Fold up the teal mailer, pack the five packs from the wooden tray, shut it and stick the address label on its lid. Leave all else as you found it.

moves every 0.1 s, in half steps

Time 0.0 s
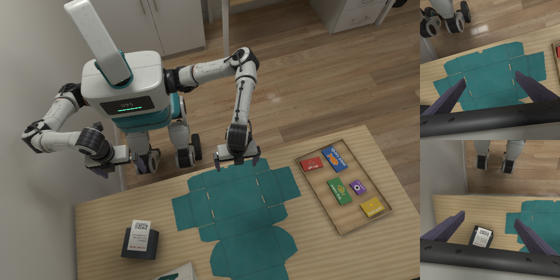C564 R406725328500600500599500513128e342691349 L507748338500600500599500513128e517686413

hold
R500496500 L500496500
R500484500e500484500 L500484500e500484500
R500470500e499468498 L500468500e500468500
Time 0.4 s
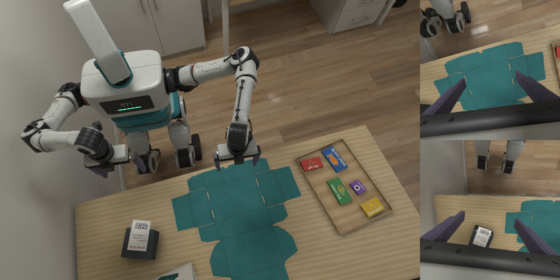C564 R406723328500600500599500513128e343690349 L507745338500600500599500513128e517684413

R500456500e500458500 L500456500e500458500
R500448500e503454503 L500448500e497454499
R500448500e503452503 L500450500e497454499
R500456500e500456500 L500456500e500458500
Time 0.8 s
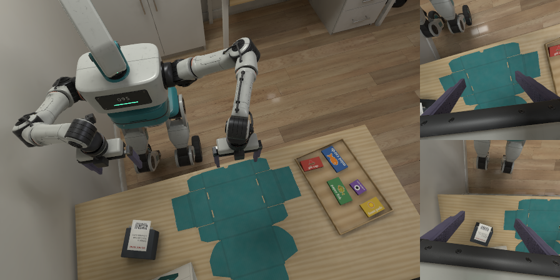C564 R406713328500600500599500513128e343680350 L507735338500600500599500513128e517675413

R500460500e500458500 L500460500e500458500
R500458500e500458500 L500458500e500458500
R500458500e500458500 L500458500e500458500
R500460500e499460498 L500460500e500458500
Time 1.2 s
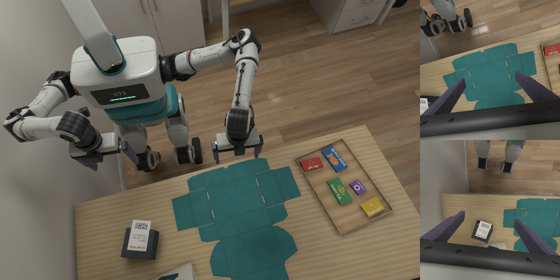C564 R406703328500600500599500513128e343671350 L507725339500600500599500513128e517665413

R500462500e497460499 L500462500e500460500
R500470500e495464498 L500468500e503462501
R500482500e497476497 L500482500e503474501
hold
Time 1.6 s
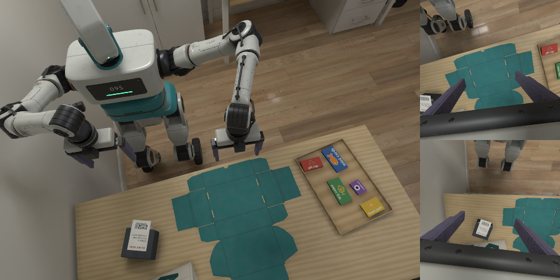C564 R406697328500600500599500513128e342663349 L507720339500600500599500513128e517658413

hold
hold
hold
hold
B500500504
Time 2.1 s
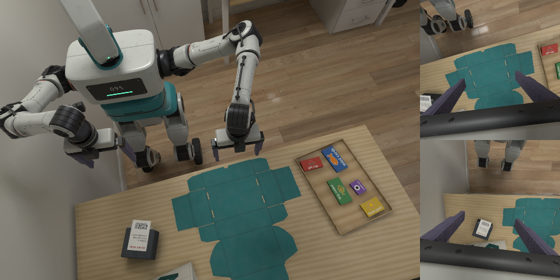C564 R406697328500600500599500513128e342663349 L507720339500600500599500513128e517658413

B500500510
B500500518
B500500525
L501500502 B500500532
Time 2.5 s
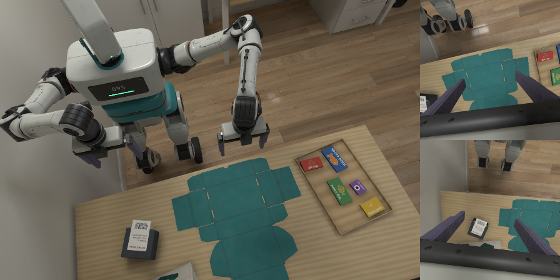C564 R412697328500600500598500518128e347663347 L512720344500600500598500518128e518658419

R503500501 B500500539
L503500501 B500500546
L503500501 B500500552
B500500557
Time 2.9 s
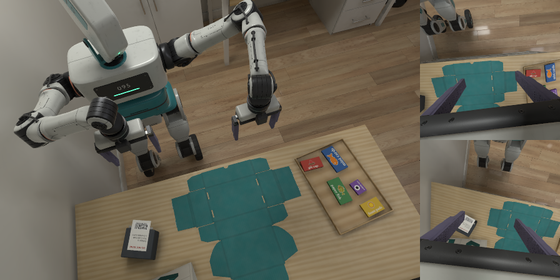C564 R429697333500600500594500533128e360663341 L525720364500600500594500533128e519658436

B500500562
B500500567
L501500502 B500500571
B500500575
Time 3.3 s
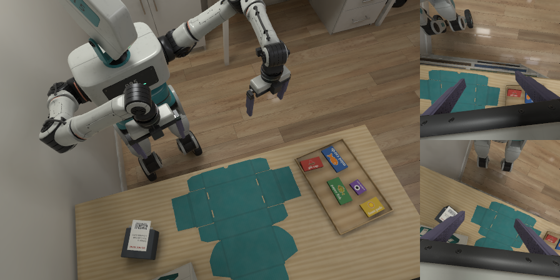C564 R447697341500600500587500549128e380663336 L536720389500600500587500549128e517658462

B500500578
B500500580
B500500582
B500500583
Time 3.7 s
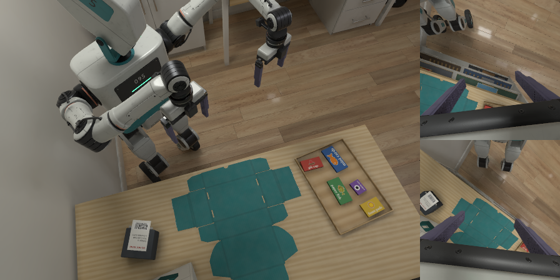C564 R469697356500600500573500569128e404663336 L543720425500600500573500569128e507658491

B500500583
B500500583
B500500583
R501500502 B500500581
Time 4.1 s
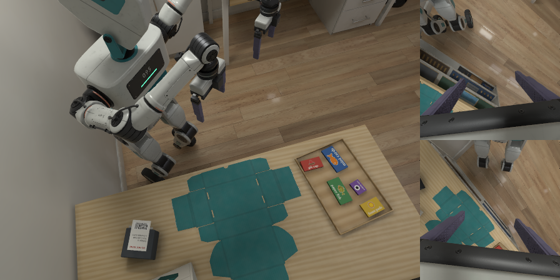C564 R488697381500600500550500586128e430663342 L541720468500600500550500586128e490658518

B500500579
B500500576
B500500572
B500500568
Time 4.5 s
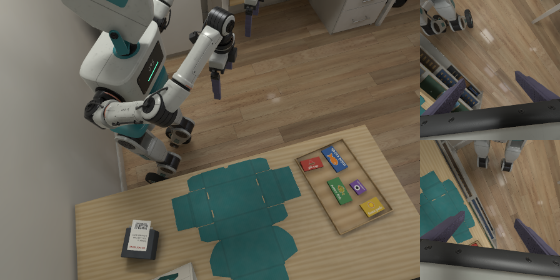C564 R499697404500600500529500596128e451663353 L530720500500600499529500596128e469658538

R499500498 B500500564
B500500559
B500500553
B500500547
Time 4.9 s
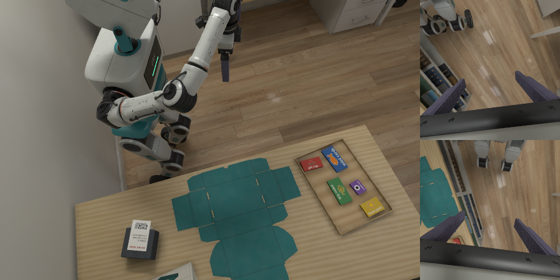C564 R502697421500600500514500599128e465663365 L518720521500600500514500599128e449658550

B500500541
L501500497 B500500534
R501500497 B500500527
B500500520
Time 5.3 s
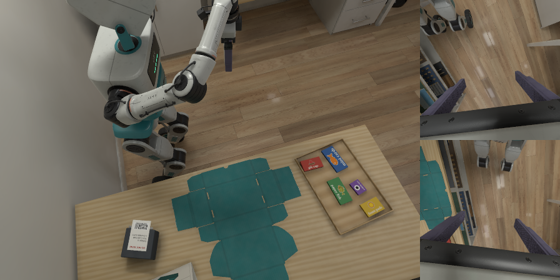C564 R504697432500600500503500600128e472663373 L509720533500600500503500600128e437658555

B500500513
R499500498 L501500497
B505500501
B514500500
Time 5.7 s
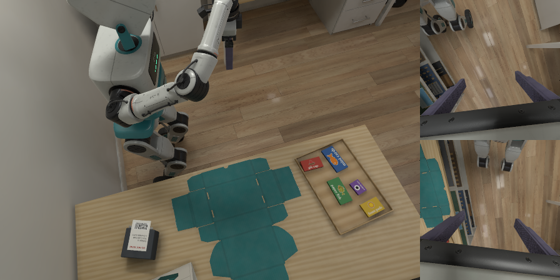C564 R504697434500600500501500600128e474663374 L507720536500600500501500600128e435658556

B525500500
B535500500
B545500500
B552500500
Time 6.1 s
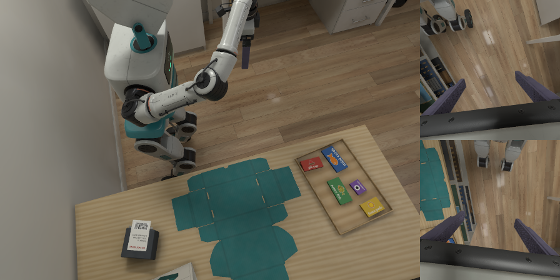C564 R521697434500600500501500600128e489663374 L524720535500600500501500600128e449658556

B558500500
B563500500
B566500500
B567500500
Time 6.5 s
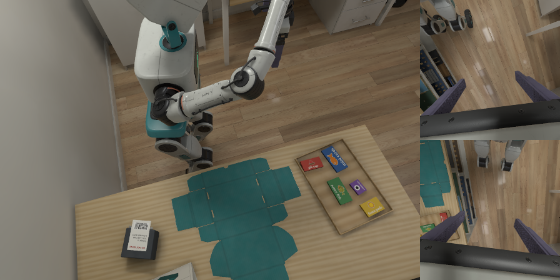C564 R549697434500600500501500600128e516663374 L552720535500600500501500600128e476658555

B566500500
B563500500
B558500500
L498498501 B552500500
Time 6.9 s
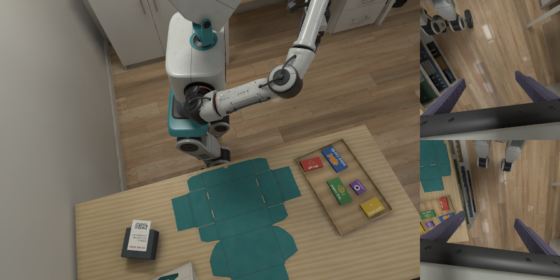C564 R577698434500600500501500600128e543663373 L580720535500600500501500600128e504658555

R498498501 B545500500
B537500500
B527500501
B516500501
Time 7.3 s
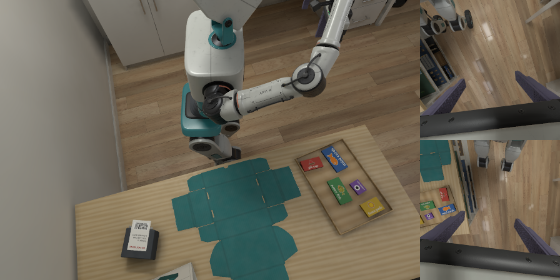C564 R592698434500600500501500600128e560663373 L594720535500600500501500600128e521658555

B506500499
B500500495
B499500489
B500500481
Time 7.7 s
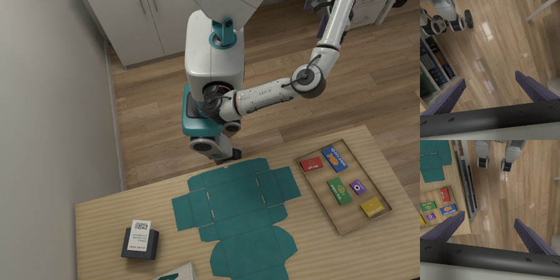C564 R591697431500600500503500600128e561663372 L596719532500600500503500600128e524658554

B501500473
R501500497 B501500466
L501500497 B500500460
R499500498 B500500453
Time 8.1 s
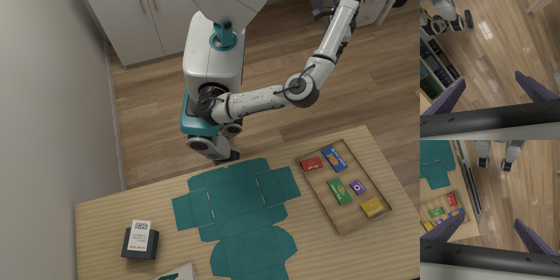C564 R590697419500600500514500599128e554663364 L607720519500600500514500599128e536658549

B500500447
B500500441
B500500436
L499500498 B500500431
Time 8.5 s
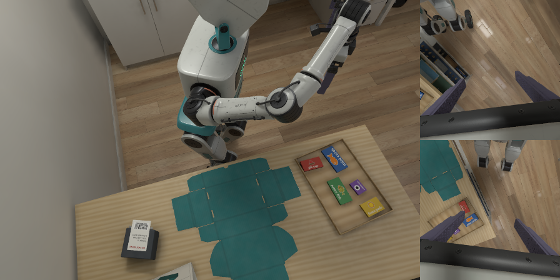C564 R585697399500600500532500595128e540663353 L620720494500600500532500595128e555658538

R499500498 L501500497 B500500427
B500500424
B500500421
B500500419
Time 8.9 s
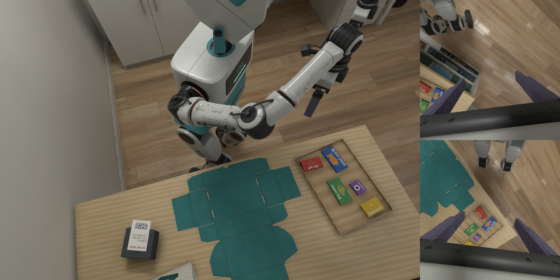C564 R574697376500600500553500584128e519663341 L630720460500600500553500585128e576657518

B500500417
B500500417
B500500417
B500500418
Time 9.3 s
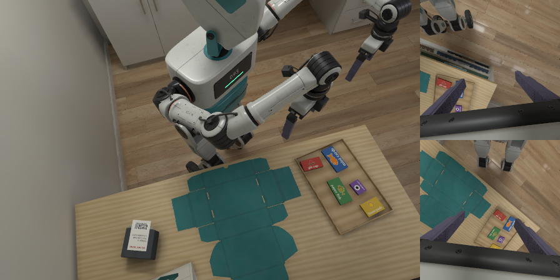C564 R558697357500600500571500571128e494663335 L631720427500600500571500571128e594657492

B500500419
B500500421
B500500424
B500500427
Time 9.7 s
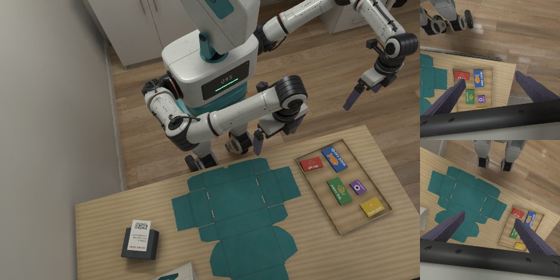C564 R534697339500600500587500549128e470663335 L624720387500600500587500549128e604657463

B500500431
B500500436
B500500441
R501500502 L501500502 B500500447
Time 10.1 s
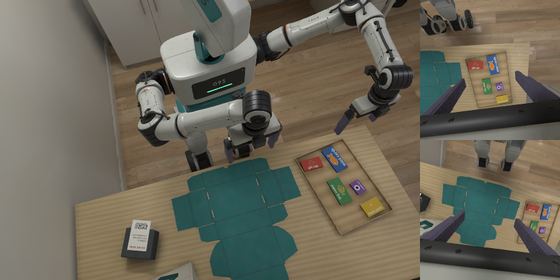C564 R515697331500600500595500532128e450663339 L612720361500600500595500532128e607657438

B500500453
B500500459
B500500466
L501500502 B500500474
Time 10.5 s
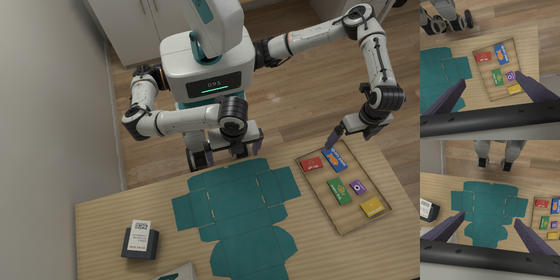C564 R502697328500600500598500520128e438663344 L602720346500600500598500520128e606657422

R503500501 B500500481
L503500501 B500500489
L503500501
hold
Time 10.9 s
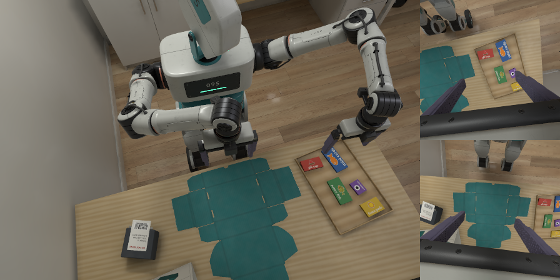C564 R500697327500600500598500518128e435663345 L600720343500600500598500518128e606658418

hold
hold
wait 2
L503500501
L505498502497498499500
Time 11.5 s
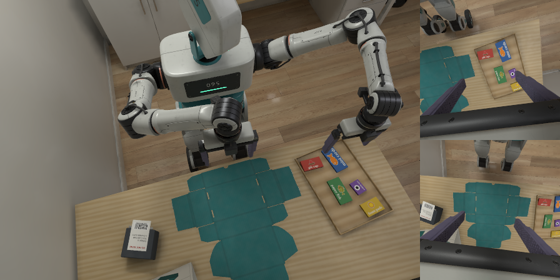C564 R500697327500600500598500518128e435663345 L600720344500600500598500518128e606658418

L508496504
L510494503497496499500
L512494504495494498500
L515494505495494498500e501496521
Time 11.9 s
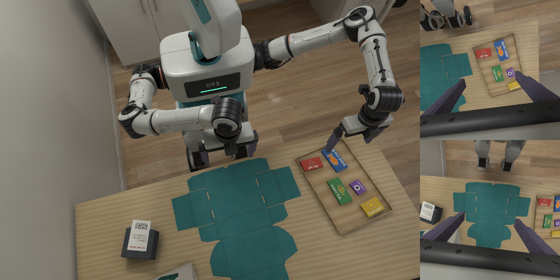C564 R500697327500600500598500518128e435663345 L602718345502600496598499521128e607658421

L518492508493494498500e502494523
L518490508492492496500e503498526
L521490510492492496500e506502528
L522490509490492497500e507504530
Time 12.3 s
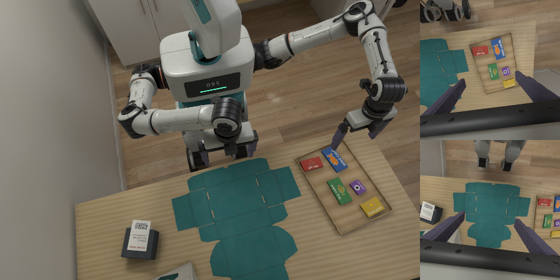C564 R500697327500600500598500518128e435663345 L607716346504599491596499527128e608658426

L523490511489490498500e506506534
L524490513489490498500e506508534
L521490511489490498500e507510536
L521492510487488498500e509512535
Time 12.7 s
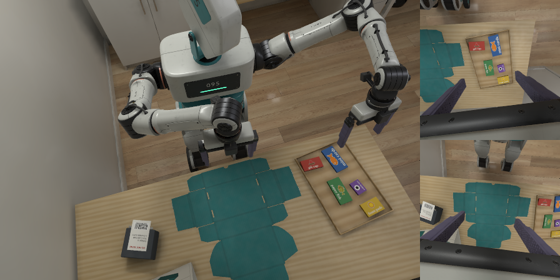C564 R500697327500600500598500518128e435663345 L612714349507598482594500534128e609660434

L521492511487488498500e509516537
L521494510485490499500e507518538
L515496507484490502500e507520538
L513496506484490502500e509524537
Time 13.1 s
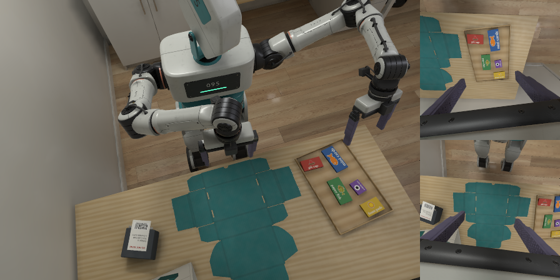C564 R500697327500600500598500518128e435664345 L616713351508595471591505542128e611664443

L510496503484490502500e511528534
L504498501482492502500e509532531
L501498496482494502500
L496496489478492504500e509536524
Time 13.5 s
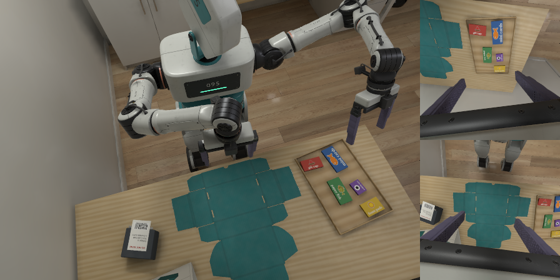C564 R500697327500600500598500518128e435664345 L616712350509590458588513546128e613671450

L493488469469484507500e508536523
L490476444457472511500e507532519
L483464430449468519500e506530515
L471452426445472524500e504526516
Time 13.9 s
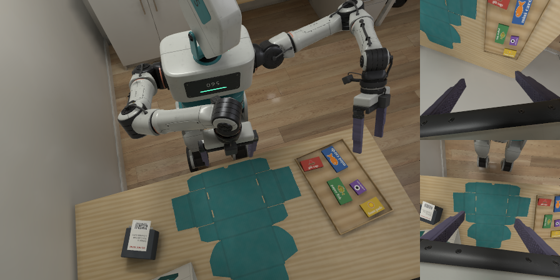C564 R500697327500600500598500518128e435663345 L613706338511573432575539554128e615678455

L460442427442478528500
L460438432441486526500
L467440440447494517500e498502511
L472446446451504507500e495488508
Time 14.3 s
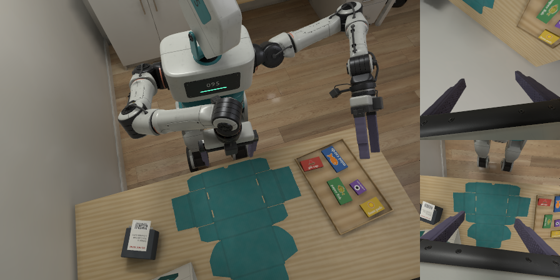C564 R500697328500600500598500518128e435663345 L606693324508541409562569537128e615682457

L469448452455514493500e498492505
L468450460458522477500e501504497
L467460467461526463500e506516493
L457468475463530458500e509522488
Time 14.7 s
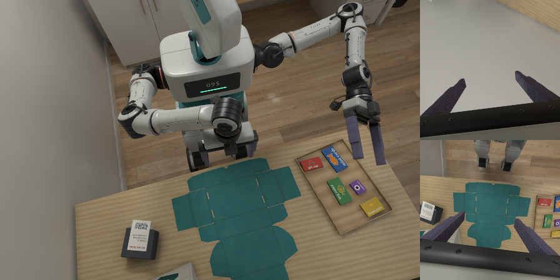C564 R500697327500600500598500518128e435663345 L598684315496511401579561504128e615682456

L441480485467532457500e510528486
L428494495470536453500
L414510504474540452500
L407528515478540453500
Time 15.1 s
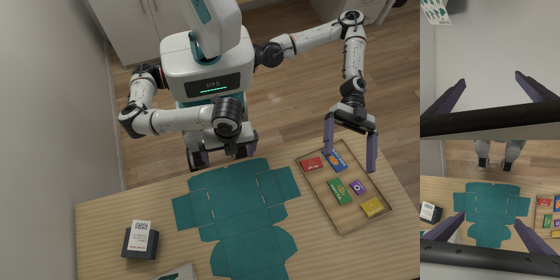C564 R500697327500600500598500518128e435663345 L584683314473497404591533474128e617688453

L403548525483542453500e506526483
L400566535487546452500e507528485
L403586544491548452500e506524481
L411602554493548451500e505520483
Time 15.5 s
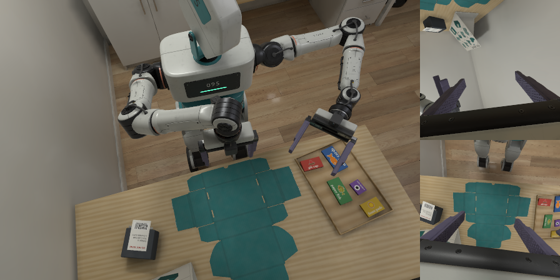C564 R500697327500600500598500518128e435663345 L560700323439505421579492439128e619694450

L418614562497550452500e505520483
L432626570501550451500e506520481
L447634575503548450500e503520480
L460630576503548450500
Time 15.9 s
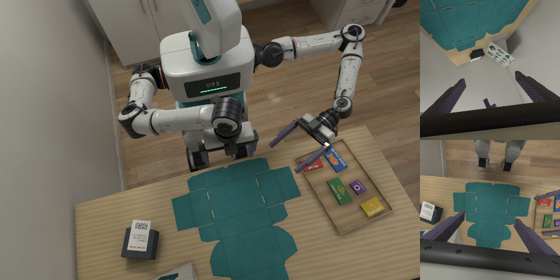C564 R500697327500600500598500518128e435663345 L546727338421531448544469416128e620698446

L470616569497548450500
L477594553488546449500
L482578538479546448500e504528464
L491568527477544449500e503522461
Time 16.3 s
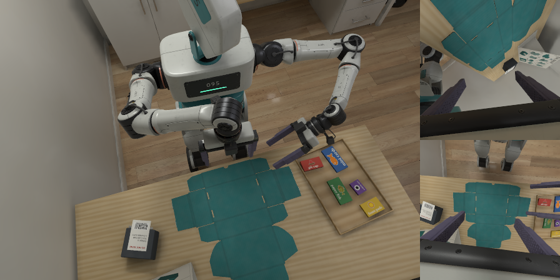C564 R500697328500600500598500518128e435663345 L541747349424557470497451413128e620704440

L501564515477542449500e502518459
L513560506477538449500
L520552497478536451500
L527546488478532453500
